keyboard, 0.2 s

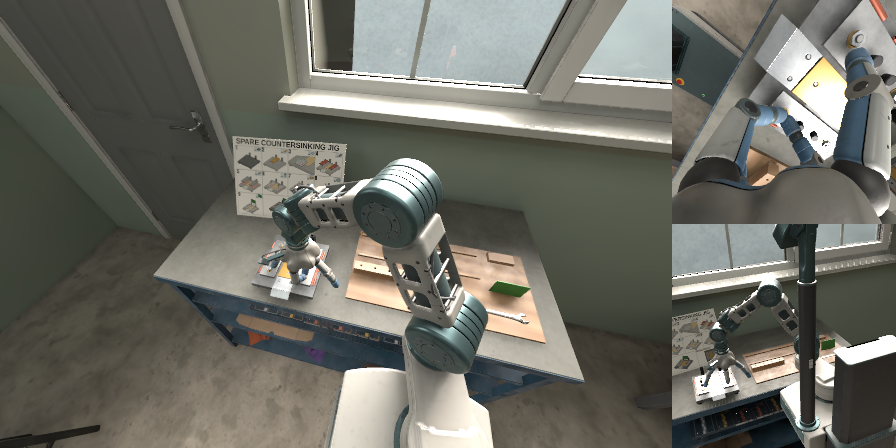R -98 670 397, 0 100 0, 33 0 94, 0, tips 0 -8 154, 102 0 153, 0 7 154, -103 0 153. Base. Camera 729, 0 74 67, 100 0 0

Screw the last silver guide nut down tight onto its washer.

> e6 thumb 0 1 -1 index -1 0 0 middle 0 -2 -2 ring 1 0 0
